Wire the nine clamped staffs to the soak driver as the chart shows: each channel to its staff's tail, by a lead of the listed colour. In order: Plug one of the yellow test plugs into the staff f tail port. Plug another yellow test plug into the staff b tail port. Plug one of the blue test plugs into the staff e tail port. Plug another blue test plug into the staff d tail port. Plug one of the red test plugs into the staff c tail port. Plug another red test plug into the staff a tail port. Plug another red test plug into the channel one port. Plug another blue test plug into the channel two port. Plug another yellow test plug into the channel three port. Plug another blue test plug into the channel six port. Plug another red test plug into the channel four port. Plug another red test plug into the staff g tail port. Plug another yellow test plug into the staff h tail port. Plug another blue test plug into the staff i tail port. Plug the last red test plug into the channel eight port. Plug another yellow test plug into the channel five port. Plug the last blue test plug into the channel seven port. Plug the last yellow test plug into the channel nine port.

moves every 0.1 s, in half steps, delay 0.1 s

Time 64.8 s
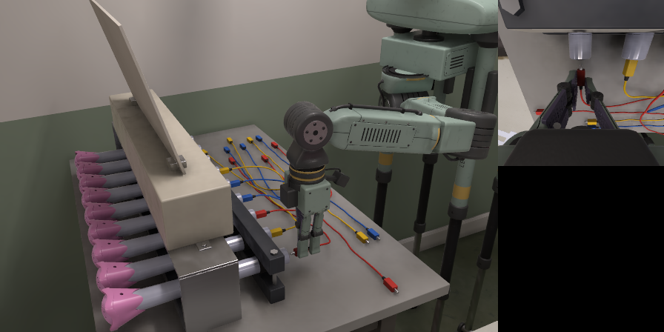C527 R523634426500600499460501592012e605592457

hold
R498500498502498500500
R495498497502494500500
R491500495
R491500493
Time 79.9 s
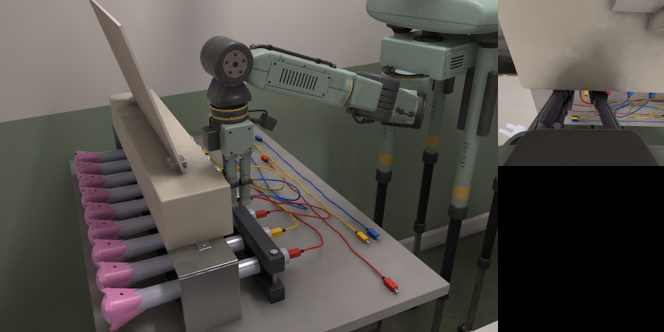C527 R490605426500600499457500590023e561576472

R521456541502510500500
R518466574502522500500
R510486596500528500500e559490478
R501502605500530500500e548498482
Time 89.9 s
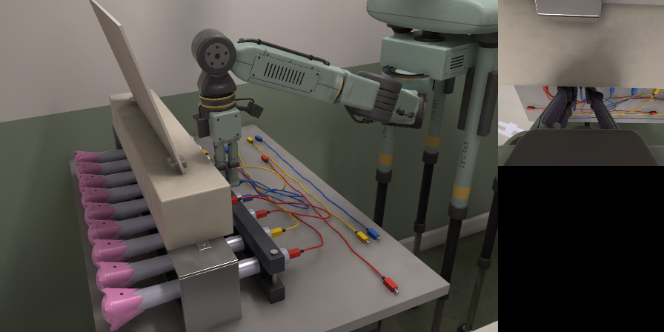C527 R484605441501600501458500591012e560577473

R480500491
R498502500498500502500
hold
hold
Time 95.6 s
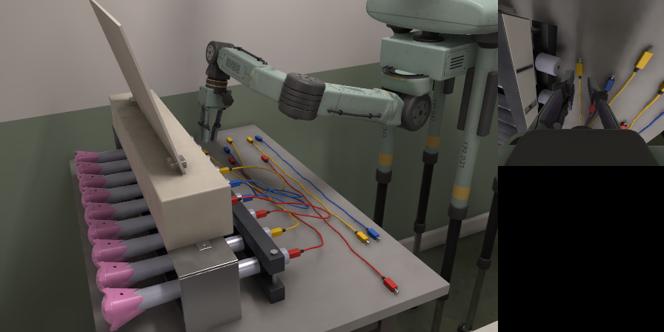C527 R463634565480597484578525557023e527585501

hold
R495512497
R493524493502500498500
R490536491504500497500e499518492
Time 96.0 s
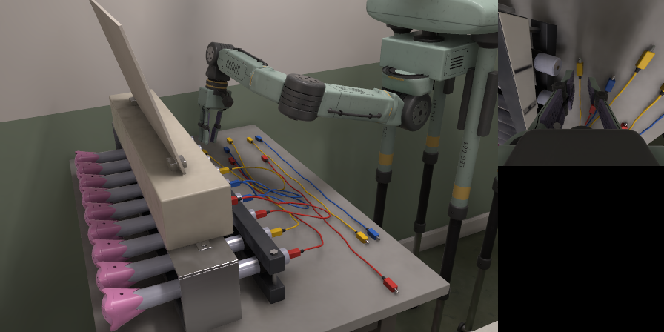C527 R462637564481597485578525557023e526586501

R490538491504500497500e501516492
R493534493
R495524497
R498512498
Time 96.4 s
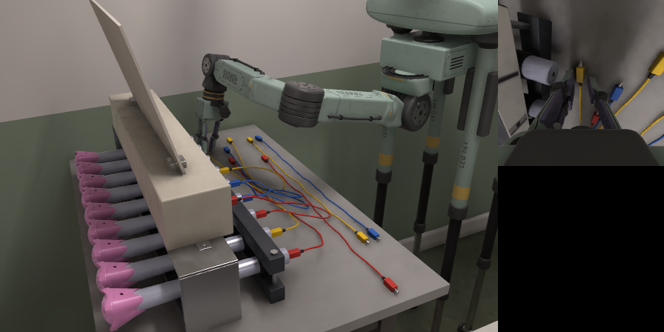C527 R460644563482597486579523557023e526590500

hold
hold
R500500500500500500477
hold
hold
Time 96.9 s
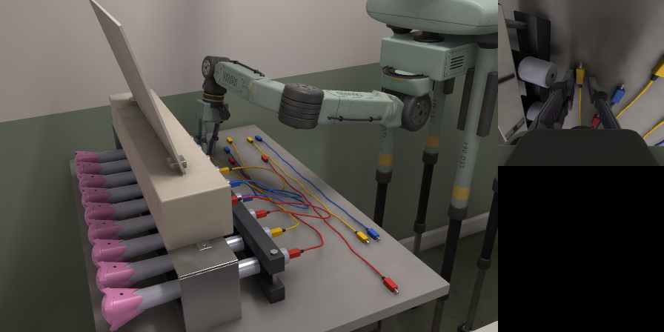C527 R460644563482597486579523557022e526590500

hold
hold
hold
hold
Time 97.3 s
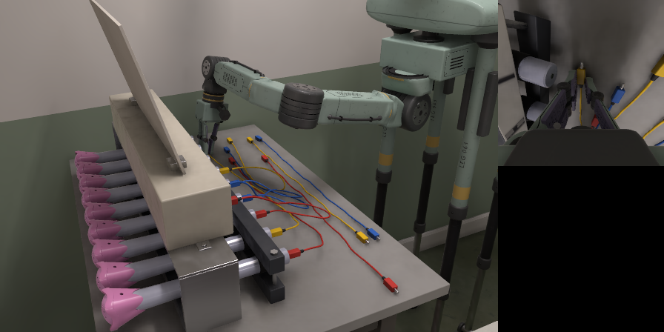C527 R460644563482597486579523557013e526590500

hold
R504476499
R510448498502496500500
R521420492502486498500e514458498
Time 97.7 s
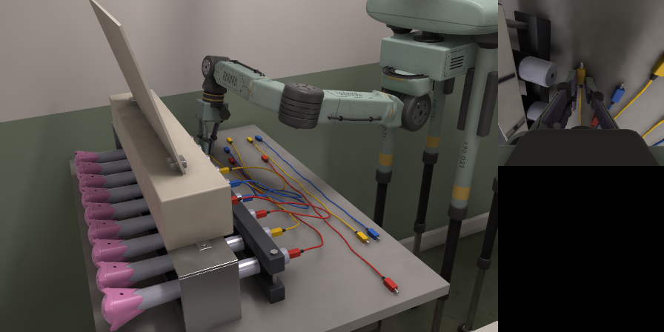C527 R461641563482597486579523557013e527588499

R531410481501474496500e520450497
R546420462503468495500e533456476
R559438441505466495500e547468454
R569456426505466495500e557478440
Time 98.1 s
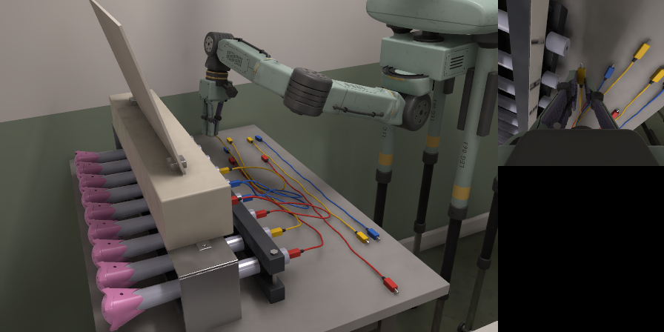C527 R469624557486598486567520572013e534579494

R572468419503468495500e564486436
R569474413503466495500e570490435
R562478411505466495500e573494439
R553478404505466495500e574496443
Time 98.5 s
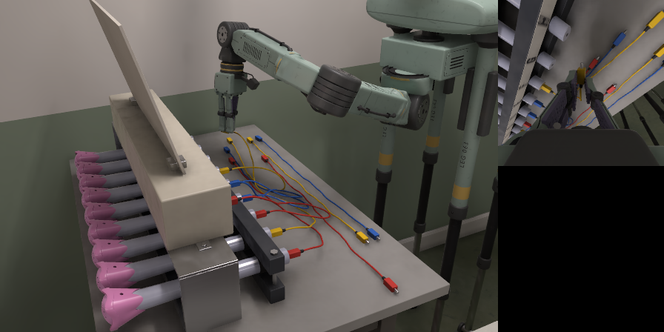C527 R483617540491599486548516586013e548577481

R546476399505468495500e575498449
R539476396505466495500e572500456
R535478395504466497500e571502462
R533476393504466497500e569502466
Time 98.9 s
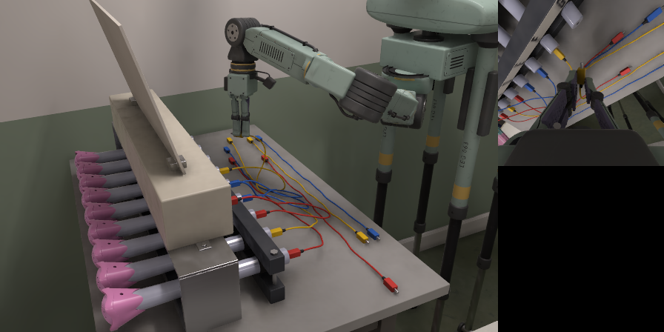C527 R492612519497599489526511596013e564577471

R531476395504468497500e564504471
R521476397506468499500e555500479
R510476393506468499500e544496486
R492476394504468499500
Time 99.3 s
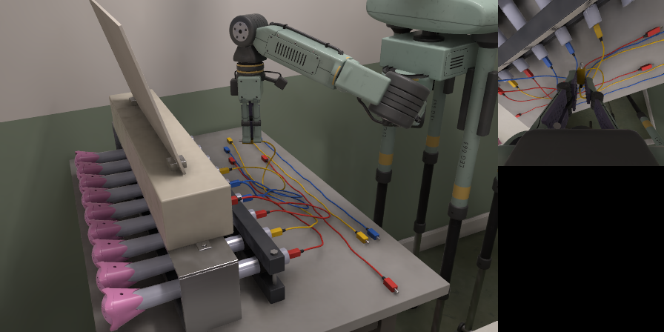C527 R498607497500600493503507600013e576577466

R478476392502466500500
R468478396502466502500
R465482400504468501500
R456494404502468502500e466494514
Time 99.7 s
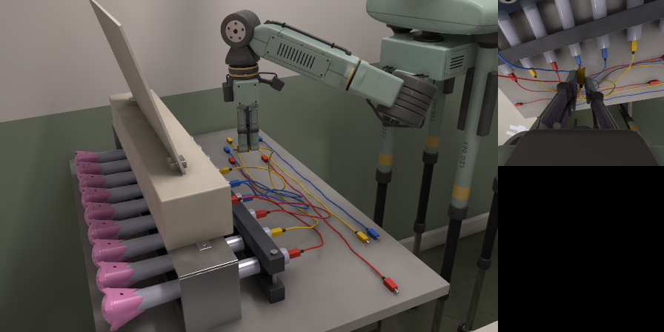C527 R493602475501600497479503598013e574577467

R447508414503470504500e454500516
R449516436500478502500e454504518
R459520460498488502500
R475514482
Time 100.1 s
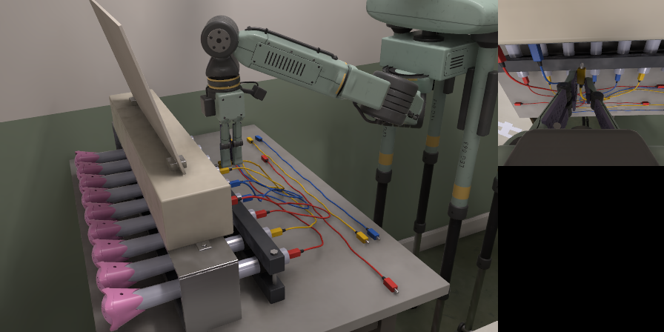C527 R484604458501600501461500592013e565577470

hold
hold
R498500502500500500500
hold
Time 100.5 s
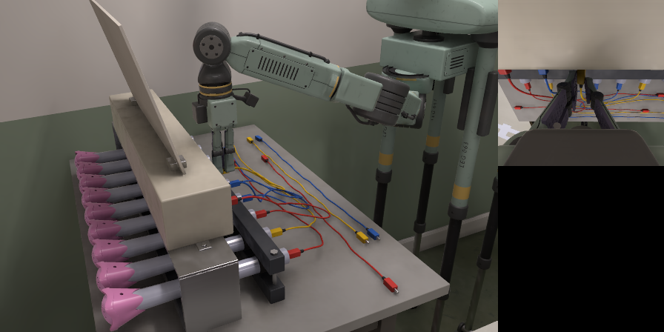C527 R482605457500600500460500592013e564578470

hold
R500500500
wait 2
R496500499500496500500
R491498497500494502500
R487498496
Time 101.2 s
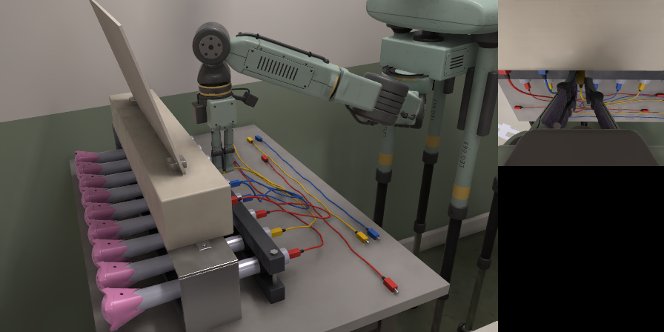C527 R481605457500600500458500591013e563578471

R489500496500498500500
R489500496
R489500496
R487500494
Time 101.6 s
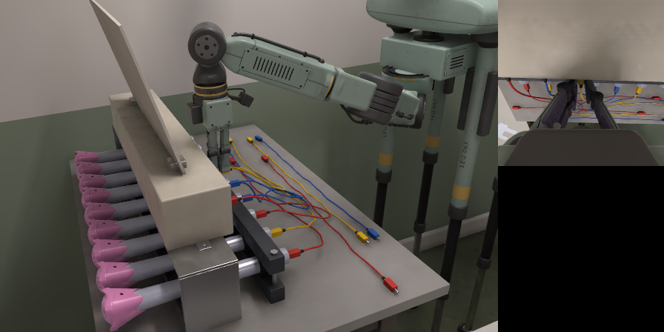C527 R479604456501600500457500590013e560578472

R485500492
R483502493
R481502493
R480502491
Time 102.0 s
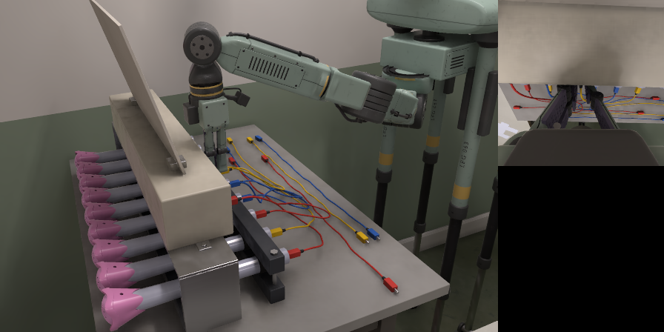C527 R477604455501600501457500590012e557577474

R480502491
R498502500498500500500
R500502500499500504500
R500502500
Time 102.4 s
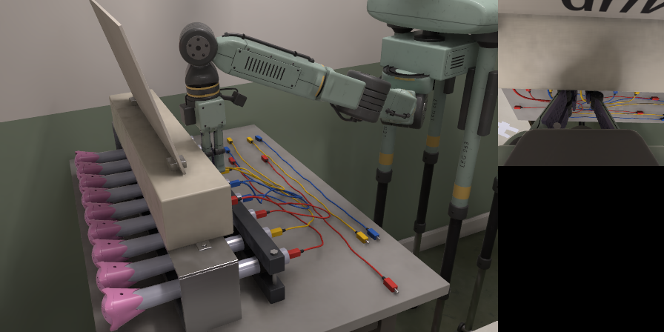C527 R477604455502600500457501590012e557578474

hold
hold
hold
R500502502498500502500
R502502502
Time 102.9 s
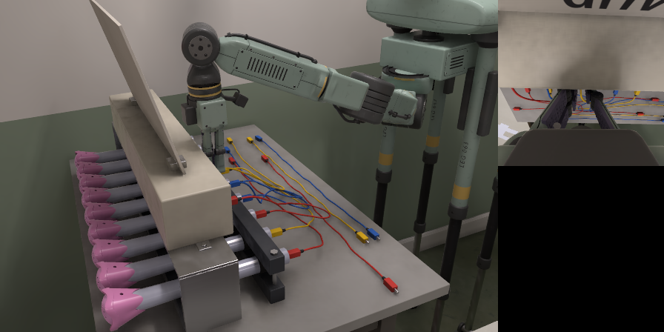C527 R477604455500600500457500590012e558578473

hold
hold
R502500502502500498511
hold
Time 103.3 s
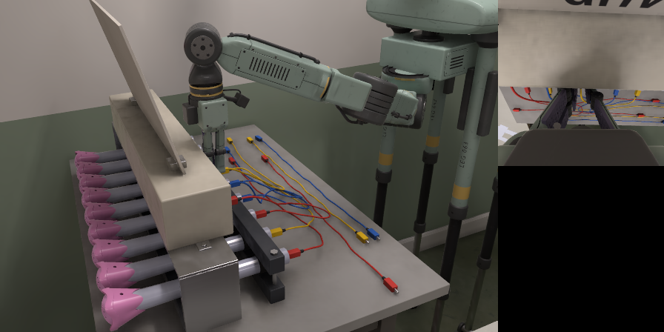C527 R477604455499600500457500590012e559578473

hold
R502500500500500500500
hold
R500500500
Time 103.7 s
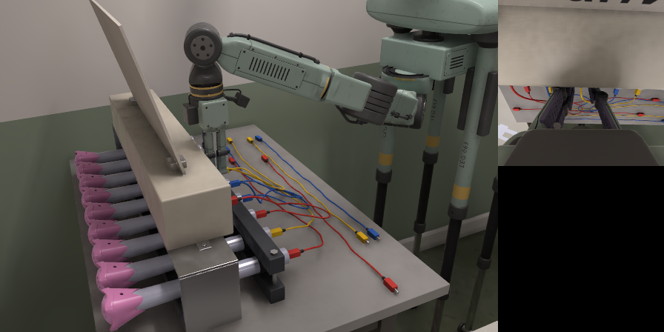C527 R477604455500600500457500590023e559578473

R505488503
R516464510
R522454533500508500500
R517464568500524500500
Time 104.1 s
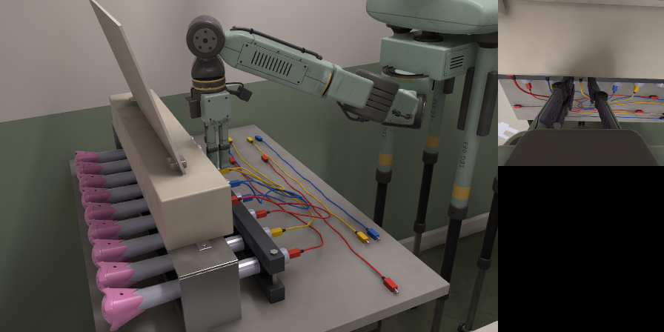C527 R480599459500600500459500591023e561575473

R508488594500534500500e515492495
R502506607500540498500e508498497
R498516612500540498500e496506499
R495524612502540500500e486514500
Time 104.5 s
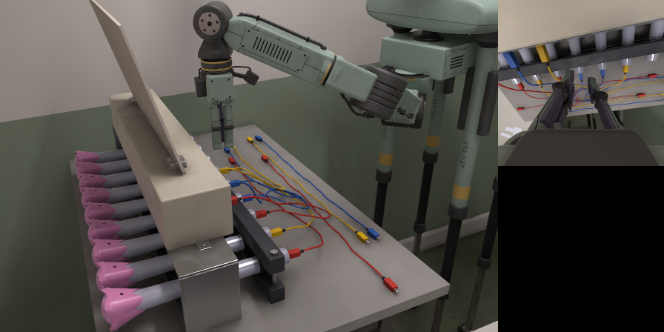C527 R481598480500600499485501599023e563575472

R494528607504540499500e480516503
R494530609502542500500e481502509
R494530607502540500500e482490515
R496532608502540500500e474496516
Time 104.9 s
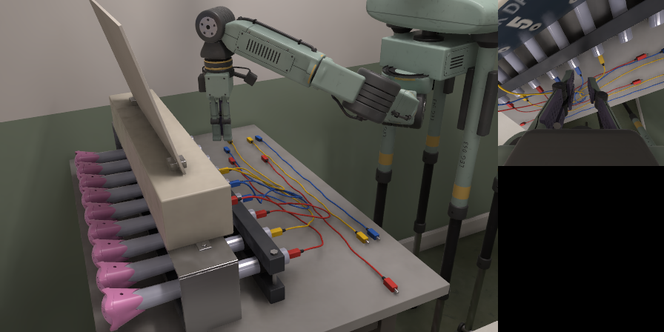C527 R480605503500600500514500599023e559575474

R495532606502540500500e465508518
R494534607502540500500e457514521
R495532604500538500500e455516524
R496534608500540500500e448516531
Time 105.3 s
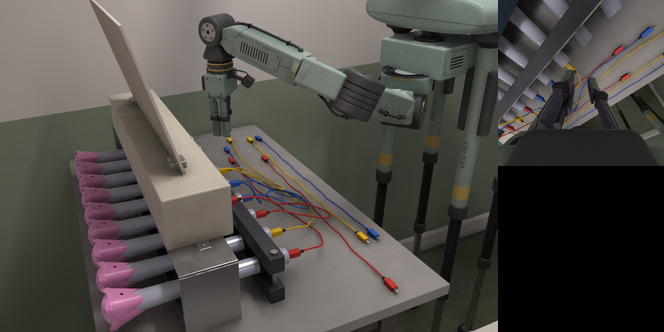C527 R479611525500600499542500591023e551578478

R495532606502540500500e449514535
R494532609502540500500e448514539
R493532605502538500500e446514543
R495534604500540500500
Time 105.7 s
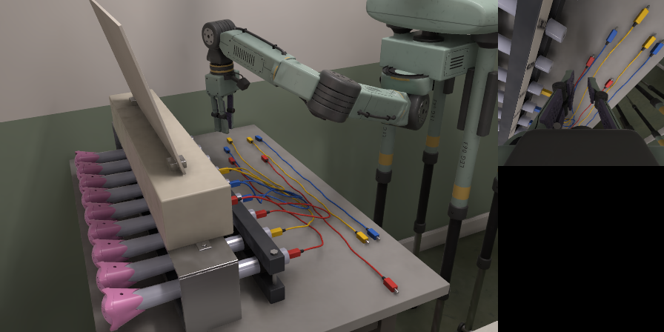C527 R478618548501600500566500575023e540580487

R496544598500540500500
R496556588500538500500
R496562561502534500500e468532528
R499560531502528500500e483532509
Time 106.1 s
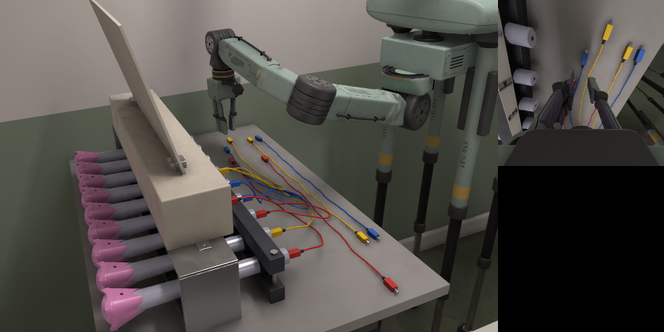C527 R477629566501600499584500554023e530586496

R499542506502516502500e497522494
R500518498500506502500
R500504498
R500500500500500500500
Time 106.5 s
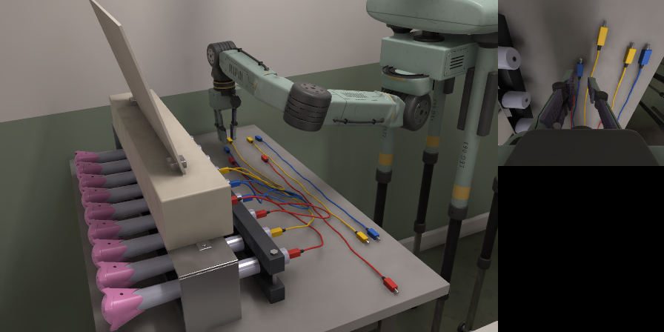C527 R477635567500600499588500547023e529589495

hold
hold
R500512498500504500500
R497524496502508500500
R497536496502510500500
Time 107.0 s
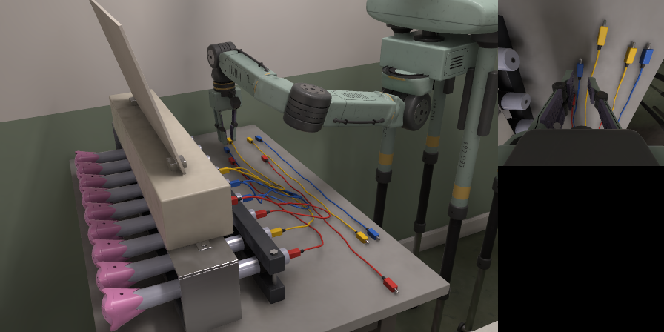C527 R477637566501600500590500544023e529591495

R497538496500510500500
R500534498
R500524500
R500514500
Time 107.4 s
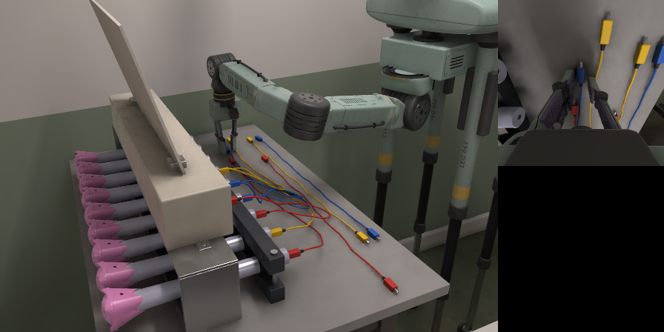C527 R476644566501600500591500540023e529595494

hold
hold
R500500500500500500477
hold
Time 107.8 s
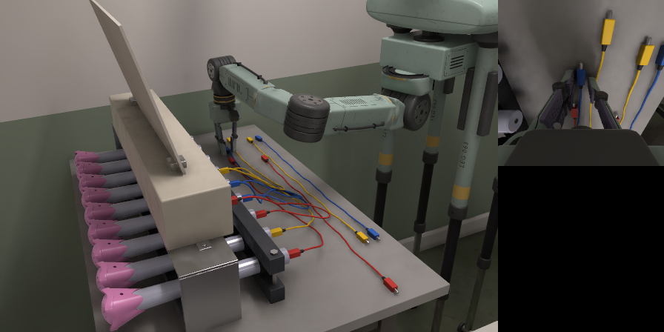C527 R476645566501600500591500540023e529595494

hold
hold
hold
hold
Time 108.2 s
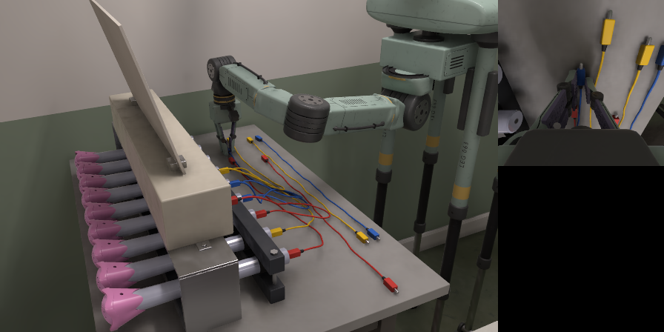C527 R476645566501600500591500540012e529595494

hold
hold
R502476498500498500500
R503452493500496500500e508470499
R504436489500484502500e512458498
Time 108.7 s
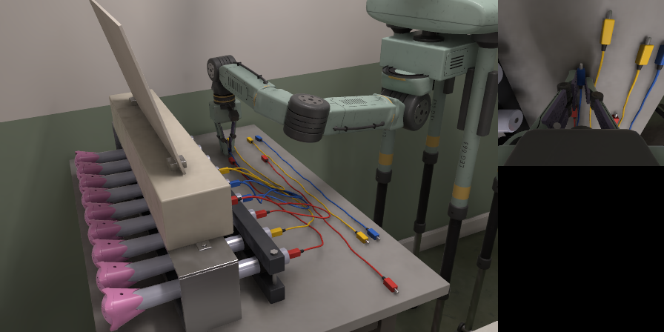C527 R476642566501600500591500541012e530593494

R506432487500470500500
R507434481500462500500
R510438472500462500500
R513446457500462500500
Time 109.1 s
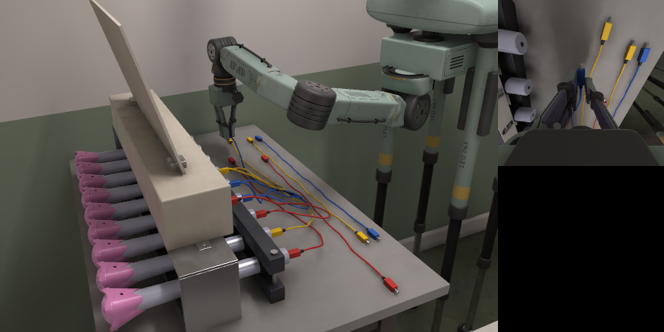C527 R478628562500600500580500560012e533585492

R513456447500462498500e536470472
R516464438500462498500e543472466
R516470438500464500500
R516472437500464500500
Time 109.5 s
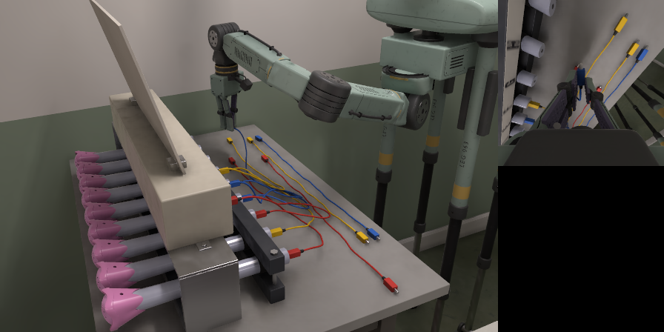C527 R481619551500600500560500580012e542580485

R514472437500462498500
R511472433500462498500
R509472434500462500500e543480477
R503474435500462500500e539478481
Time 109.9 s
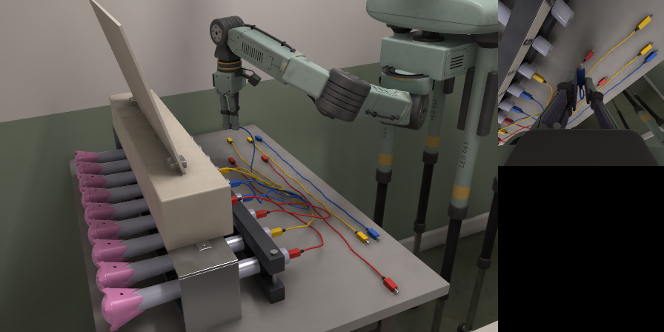C527 R484613537500600501537499593012e550577479

R495474434498462500500
R481474436498462500500
R472476440500462500500
R464480443500464500500
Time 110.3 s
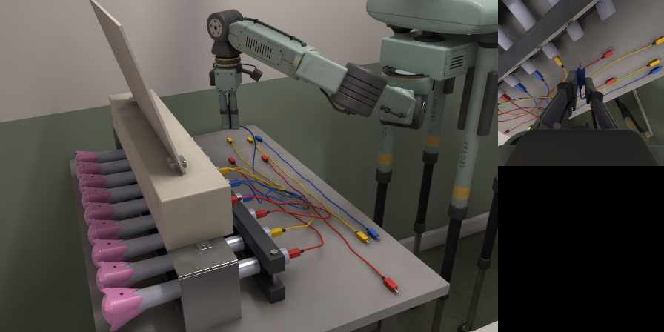C527 R481607523500600500509500600012e554574478

R460482444498464500500e494484513
R457484446498462500500e489484516
R455486447498462500500e483488519
R451496449500462500500e479496520
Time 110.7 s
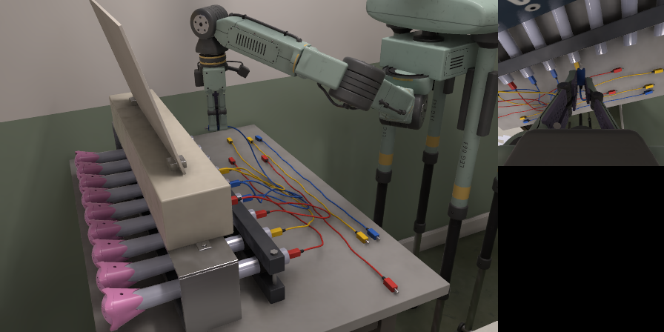C527 R473603512500600501482499598012e552571481

R452506453498466502500
R457512463498476502500
R465514471498486502500
R479510485
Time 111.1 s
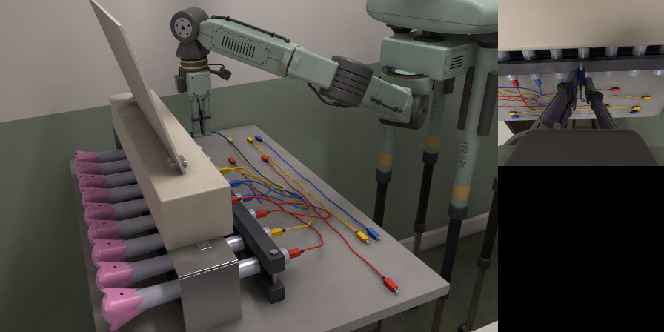C527 R464604503500600501461499592012e547572484

R493504495
R500500500500500500500
hold
hold
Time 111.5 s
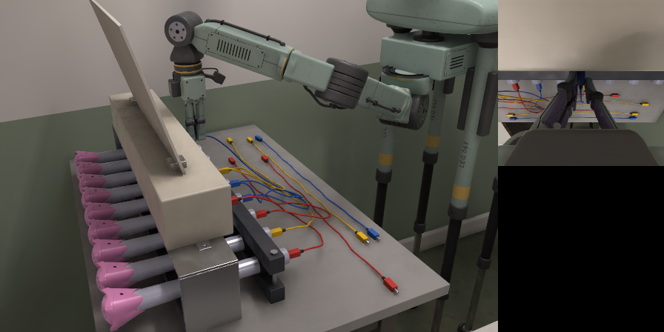C527 R462605501500600500460500592012e546573485

hold
hold
R498500500500498500500
R494500499498496500500
R489500498498496500500
